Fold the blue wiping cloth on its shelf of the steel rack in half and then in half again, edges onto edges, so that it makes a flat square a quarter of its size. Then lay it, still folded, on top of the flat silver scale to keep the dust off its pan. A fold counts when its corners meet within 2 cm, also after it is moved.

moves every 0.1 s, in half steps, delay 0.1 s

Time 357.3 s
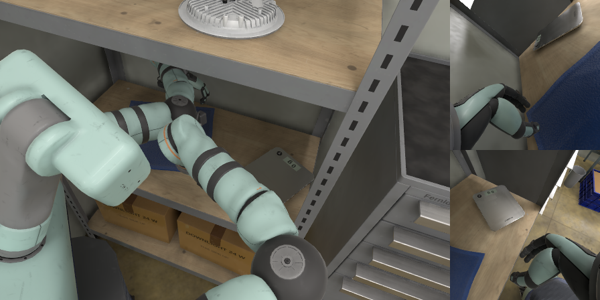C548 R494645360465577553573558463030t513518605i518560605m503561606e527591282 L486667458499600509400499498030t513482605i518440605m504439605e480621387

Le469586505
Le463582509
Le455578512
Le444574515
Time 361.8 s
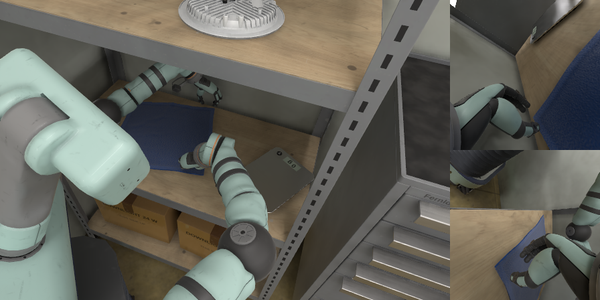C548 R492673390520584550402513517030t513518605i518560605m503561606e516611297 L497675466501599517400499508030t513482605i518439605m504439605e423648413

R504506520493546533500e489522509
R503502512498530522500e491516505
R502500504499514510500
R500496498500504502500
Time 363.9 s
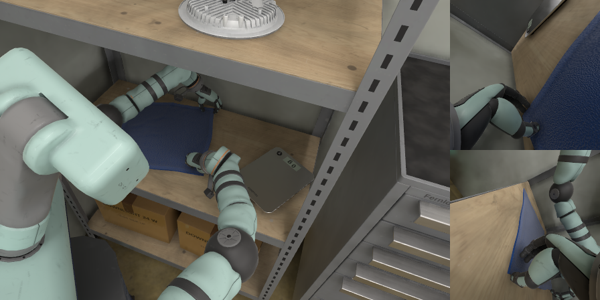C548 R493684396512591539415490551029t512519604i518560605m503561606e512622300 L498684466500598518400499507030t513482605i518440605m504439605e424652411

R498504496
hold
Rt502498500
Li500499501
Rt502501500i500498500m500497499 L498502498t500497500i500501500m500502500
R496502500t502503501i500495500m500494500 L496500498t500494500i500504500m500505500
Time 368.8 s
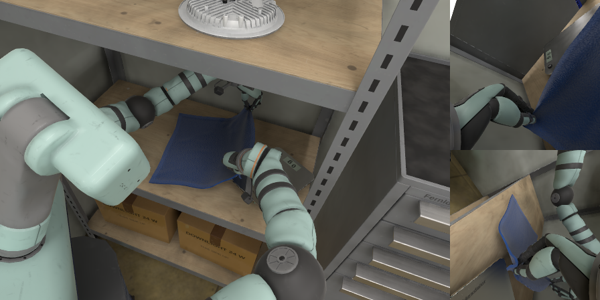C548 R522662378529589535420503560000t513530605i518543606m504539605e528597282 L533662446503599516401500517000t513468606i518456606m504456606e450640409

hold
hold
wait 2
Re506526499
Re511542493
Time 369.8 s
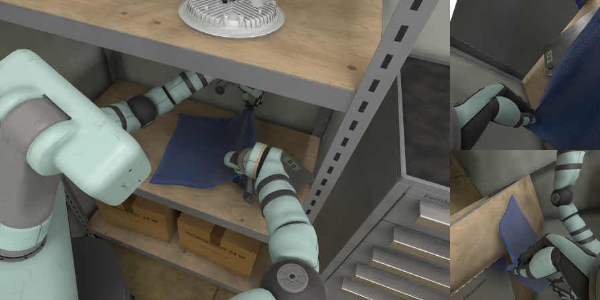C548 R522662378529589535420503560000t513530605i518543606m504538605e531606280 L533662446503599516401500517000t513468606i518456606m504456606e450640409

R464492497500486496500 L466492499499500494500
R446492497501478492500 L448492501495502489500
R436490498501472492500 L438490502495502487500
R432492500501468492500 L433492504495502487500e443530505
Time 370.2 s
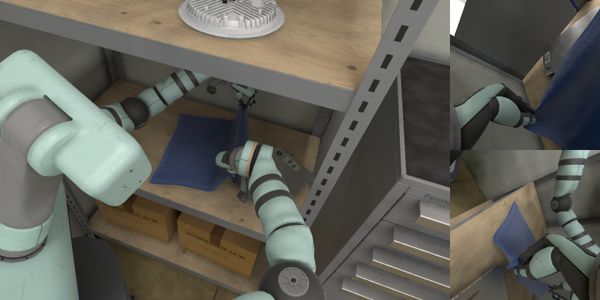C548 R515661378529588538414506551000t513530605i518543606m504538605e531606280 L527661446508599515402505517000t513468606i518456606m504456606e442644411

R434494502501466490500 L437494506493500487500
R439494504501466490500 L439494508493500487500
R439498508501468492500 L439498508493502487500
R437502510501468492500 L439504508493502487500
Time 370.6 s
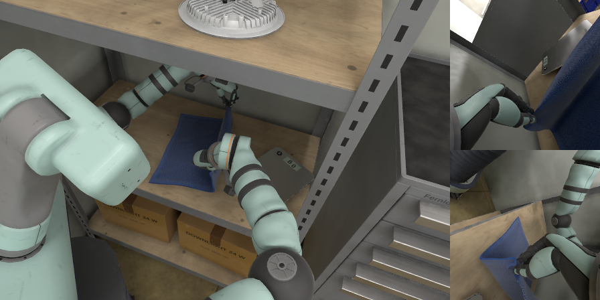C548 R501660379524586545405512528000t513530605i518543606m504538604e527606285 L513660447518598511403516517000t513468606i518456606m504456606e428650412

R435510508501468492500 L437510510495502487500
R435516508501468490500 L435514510495502487500
R435522508501470490500 L437522510495500489500
R437528508501474492500 L441530510495500489500e468532479
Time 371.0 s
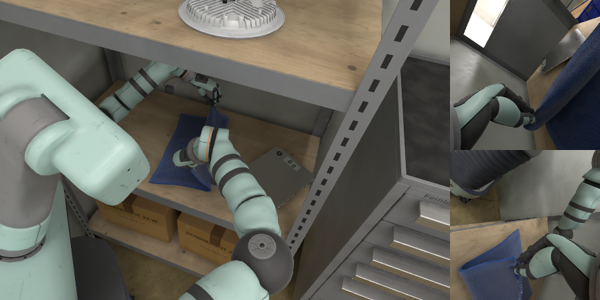C548 R487663382518584551402519504000t514530605i518543606m504537604e521607293 L500663450528596507405526518000t513468606i518456606m504456606e415655410

R441534508502480496500 L445536509497502492500e474532477
R447540507502484496500 L451540505496502496500e478526478
R461534504500488496500 L461532504498500498500
R474520502500494498500 L474520504500500498500
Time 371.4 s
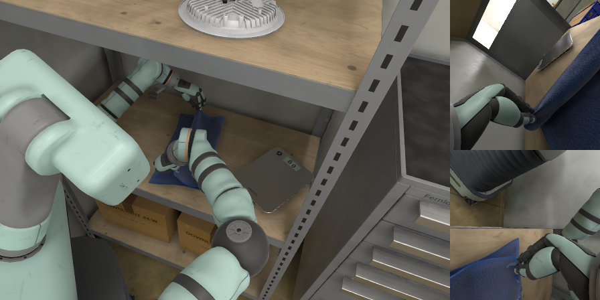C548 R474671385513583554403523488000t514530605i518543606m504537604e514612300 L488671452534594503407533517000t513468606i518456606m504456606e407662405

R484510498e489522507 L486510499500500498500
L494502497
hold
R500496498
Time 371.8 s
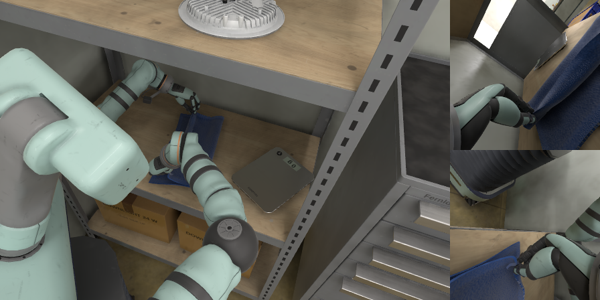C548 R470675386512583554404524485000t514530605i518543606m504537604e511615301 L484675453536593503408535517000t513468606i518456606m504456606e405664403

hold
hold
R498496498500498498500
Re498516500
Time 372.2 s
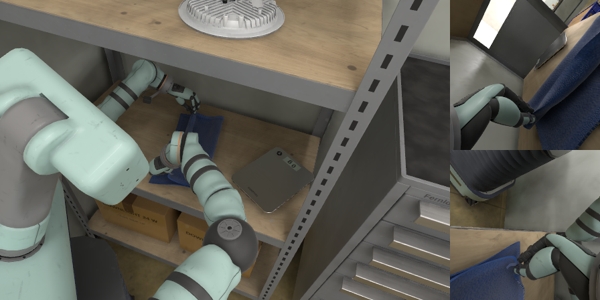C548 R470675386513583554404524485000t514530605i518543606m504537604e511615302 L484675453535593503408534517000t513468606i518456606m504456606e405664403

R498496496500500500500e500530496
R498498498e498530498 L498498498
R492502499 L494502497
R484510500 L490508499498502500500
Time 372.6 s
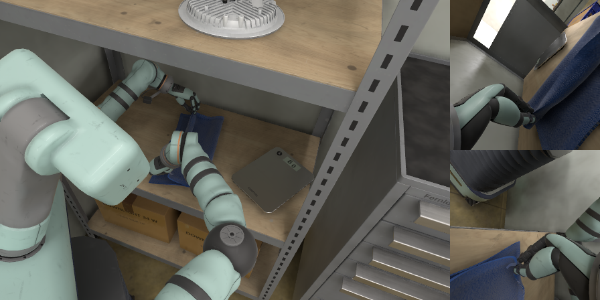C548 R470675386513583554404524485000t514530605i518543606m504537604e511619301 L484675453535594503408534517000t513468606i518456606m504456606e405664403

R478516502500502500500 L484514500
R478520502e481526508 L482518500500502502500
R480516502e484528504 L486514499
R486508501e488520503 L492508499
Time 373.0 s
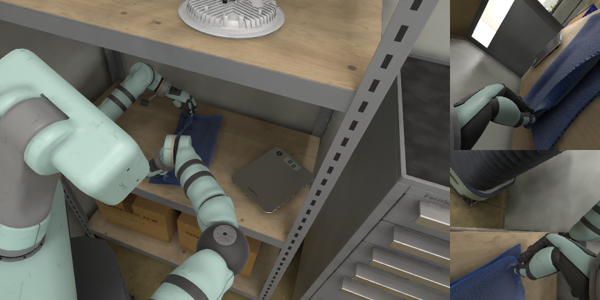C548 R465679387513583554404524486000t514530605i518543606m504537604e508623303 L481679453535594502408534519000t513468606i518456606m504456606e404665403

Re492512501 L496502498
hold
L498496498
hold
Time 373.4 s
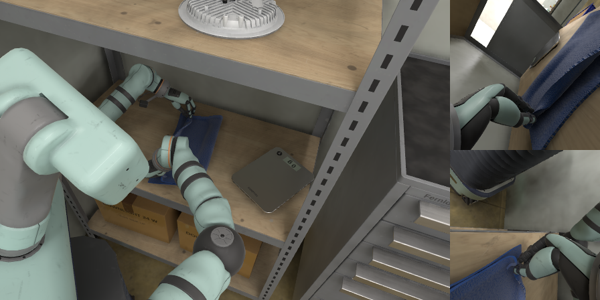C548 R464680387513583554404524486000t514530605i518543606m504537604e507625303 L480680453534594502408534519000t513468606i518456606m504456606e403665402

Rt500513495i499492497m499500500 Lt501485495i499510496m500505497
Rt499503498i499502500m499510502 L498494498t500496498i499499499m500496499
R496496496t499490499i499515500m499519502e498494502 L496494498t500512499i499486500m500486499
R494496495t499483499i500520500m500526501 L494496499t499520499i499482500m500482499
R494496495t500481499i499518499m501518500 L492496499500502498500t500521499i499482499
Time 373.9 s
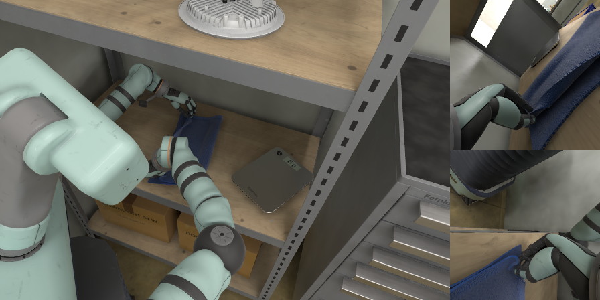C548 R464680387513583554404524486010t513527604i518550606m503549606e507624303 L480680453534594502408534519010t513471605i518449606m504449605e403665402

R492496495500502500500t500489500i500512499m501513500 L492496499t500512499m500489500
R492496497m500506500 L494494499i500495499
R494496497 L494494499t500501500
R494494495 L492494499
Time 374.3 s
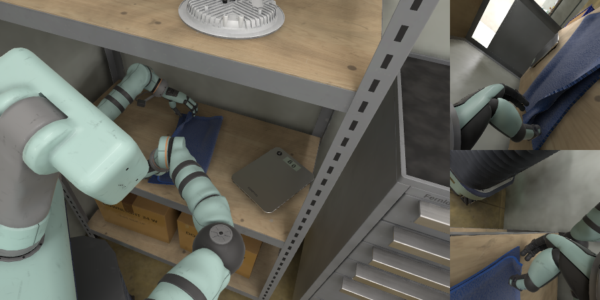C548 R462680387514583554404524487040t512513604i518565605m503565606e507624303 L478680454535594502408534519040t513487604i517435605m504435605e402665402

R494490495 L492490499
R494482495e500504500 L494480497
R494468497 L494466497
R496462498 L496458498
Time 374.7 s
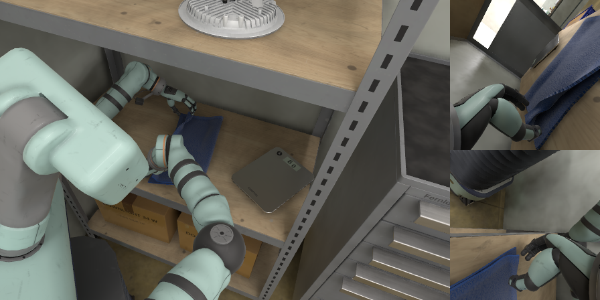C548 R461678386514583554404524487041t512513604i518566605m503566606e507623303 L477678454535594501408534519040t513488604i518434605m504434605e401664402

R496464498 L498462498
R498474496e500498500 L498474498
Re500506498
R498494498
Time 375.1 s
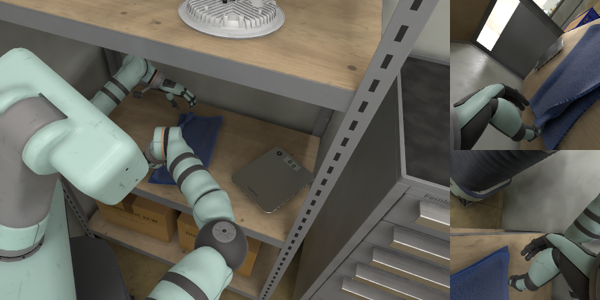C548 R461672386514583554404524487041t512513604i518566605m503566606e508620303 L477671454535594502408534519040t513488604i518434605m504434605e400661405

hold
hold
R506500497 L515496495
R516502496 L533500491
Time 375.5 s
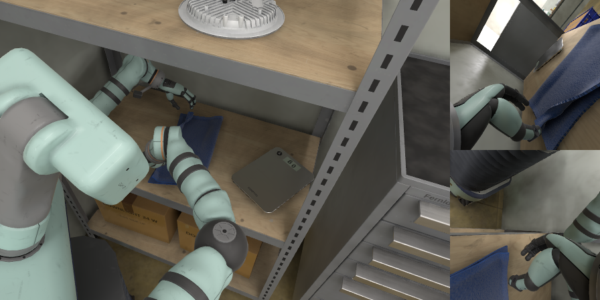C548 R461672386514583554404524486041t512513604i518566605m503566606e508621303 L477672454535594501408534519040t513488604i518434605m504434605e400661405

R527504494 L553504487
R533506495 L568504484
R533506495 L570504485e560508500
R530508497 L564506486
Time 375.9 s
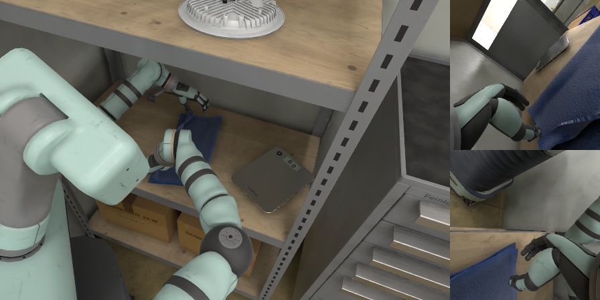C548 R467673386513583554404524486041t512513604i518566605m503566606e510622302 L490673451535594501408534519040t513488604i518434605m504434605e407662405

R518514498 L543514488
R502520496 L517518494
R492520495 L496522498
R490518497 L486520501
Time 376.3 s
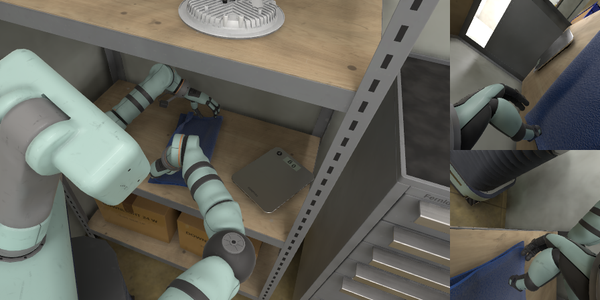C548 R470678386513583554404524487041t512513604i518566605m503566606e511624300 L497678450535594501408534519040t513487604i518434605m504434605e415663404

R490512497 L480512502
R490504497 L474502504
R490498497 L470496503
R490496497 L468496503
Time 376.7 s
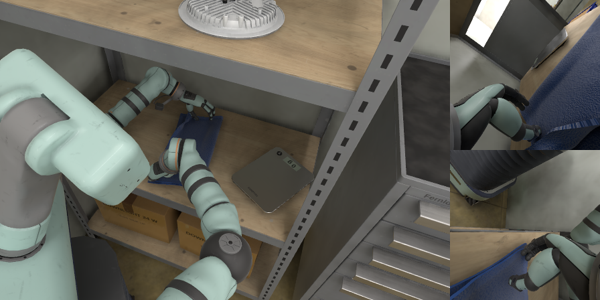C548 R469680386514583554404524487041t512513604i518566605m503566606e510626301 L493680451535594501408534519040t513487604i518434605m504434605e412665403

R490496499 L470496503
R490496499 L470496503
R490496497 L470494503
R490496497 L470494503
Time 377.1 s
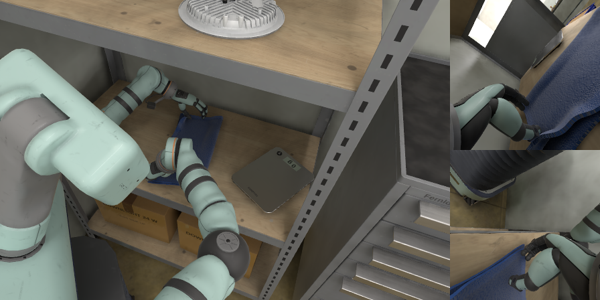C548 R467680386514583554404524487041t512513604i518566605m503566606e509626301 L486680452535594502408534519040t513487604i518434605m504434605e407665403

R490496497 L470496503
R490496497 L472494503
R492490497 L474490504
R494482497 L476482504
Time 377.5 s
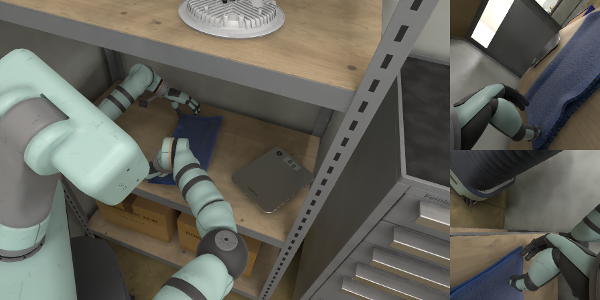C548 R465680386514583554404524487041t512513604i518566605m503566606e508626302 L480680453535594502408534519040t513487604i518434605m504434605e402664403

R498466496 L482466502e495490508
R502454496 L488454499e499486510
R502460496 L492458497
R500470498 L494468497
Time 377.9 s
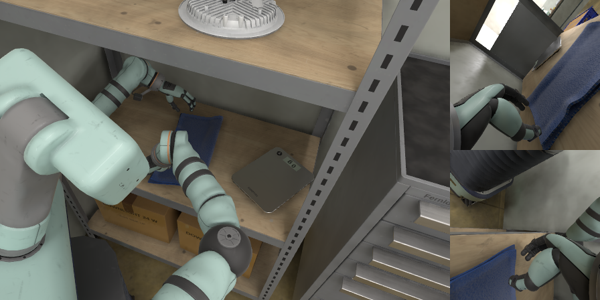C548 R465673386514583554404524487041t512513604i518566605m503566606e510622302 L476673454535594502408534519040t513487604i518434605m504434605e400662404

R500482498 L498482498
hold
hold
hold
R498494496 L498492498
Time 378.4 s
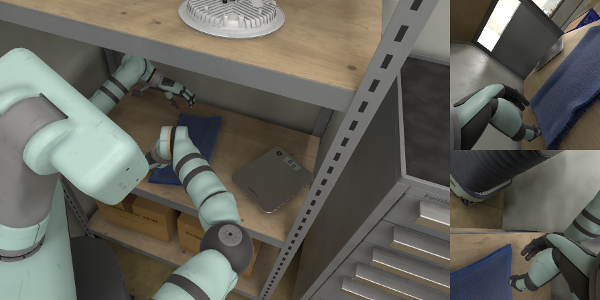C548 R465670386513583554404524487041t512513604i518566605m503566606e510620302 L476671454535594501408534519040t513487604i518434605m504434605e399660405

R498482498502500498500e494486499 L498478498500500498500e483468508
R498462498e484460496 L498458498e469430513
R496448496e474444494 L496446498e473414511
R496452496e473446493 L496450496e483418506
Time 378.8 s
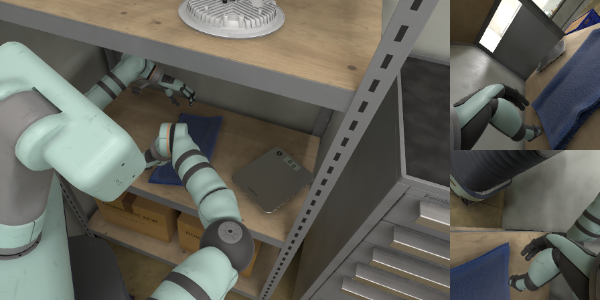C548 R465666386514583554404525487041t512513604i518566605m503566606e509615301 L476666454536593501408535519040t513487604i518434605m504434605e395653407

R500466496e473456493 L498466498e492432501
R502482498e476470496 L500484500e500452500
R500496498 L502498500e502476502
L500502498500500502500
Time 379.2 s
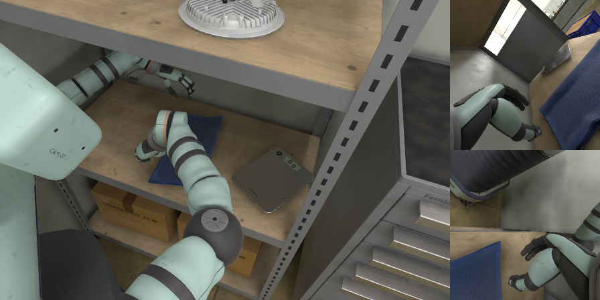C548 R465659385514583554404525487041t512513604i518566605m503566606e504604300 L476658454536593501408535519040t513487604i518434605m504434605e391637407

R500498498 L500498498
R500494498500500500500
hold
R499494494500502500500 L500494498500498500500
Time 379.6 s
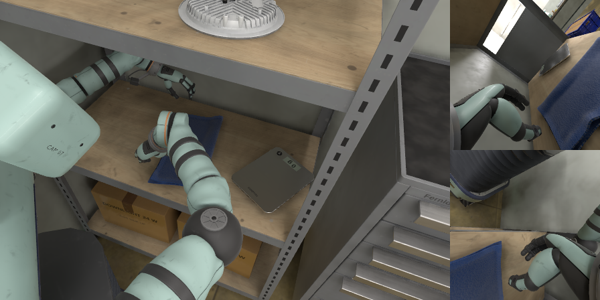C548 R465659386514583554404525487041t512513604i518566605m503566606e504605300 L476660454535594501408534519040t513487604i518434605m504434605e391637408

R506492482500504502500 L512500499500494500500
R515492467498506502500 L528506501498488502500
R523490446496508504500 L548512503496478504500
R531486429495512506500 L560518504495470506500
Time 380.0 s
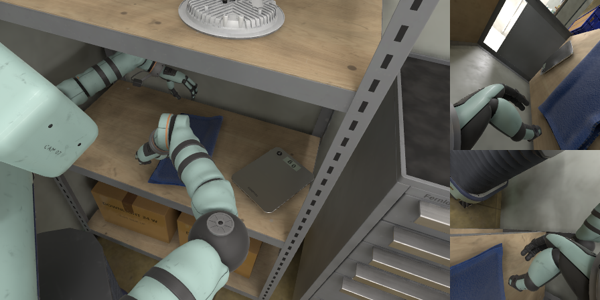C548 R466659382515583553403524489041t512513604i518566605m503566606e507604297 L479661454534594502407534514040t513487604i518434605m504434605e392637408

R538484417493516505500 L564520502495466506500
R540484413491516505500 L556518501495466506500
R541484411491516507500 L536512499493464505500
R541484411493516507500 L518508498493464505500
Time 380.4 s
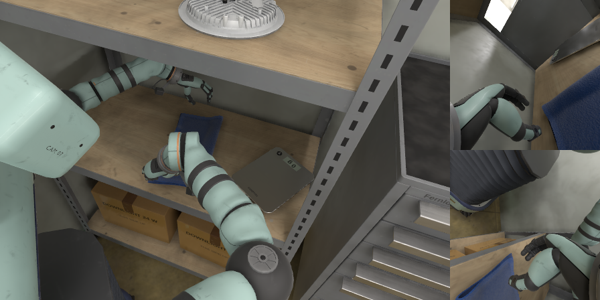C548 R475656365517586548402520499041t512513604i518566605m503566606e521601283 L492666456529596505405529490040t513487604i518434605m504434605e400638408

R541484411493516507500 L505506494495464506500
R541484411491516507500 L497504492495466506500
R541484411491516505500 L495502491493466505500e503512492
R541484411491516505500 L495502493493464505500
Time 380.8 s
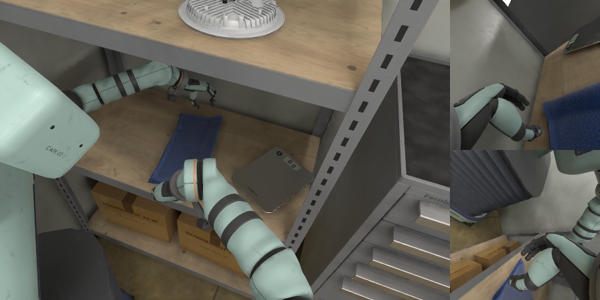C548 R484653346517589542402514511041t512513604i518566605m503566606e531599264 L494669455523597508410524464040t513487604i518434605m504434605e399638408

R541486411491516507500 L495504493493464505500
R540486413493516507500 L497504494493466505500
R538486419493516505500 L497504494493466505500
R535486429493514505500e499484424 L495504493493464507500
